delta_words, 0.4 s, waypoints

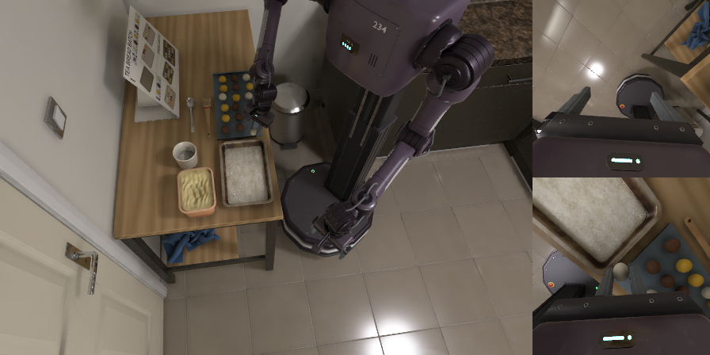R -41 1146 858, -21 97 -8, -82 -14 55, 27. L 205 1088 369, 1 100 0, -68 0 73, 110. Base. Camera 2014, 1 87 49, 100 -1 0

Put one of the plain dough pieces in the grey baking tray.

R left 29 up 2 near 154 tipaway 9 ccw 22 tipleft 4 close 2 L near 1 tipaway 0 B500500500
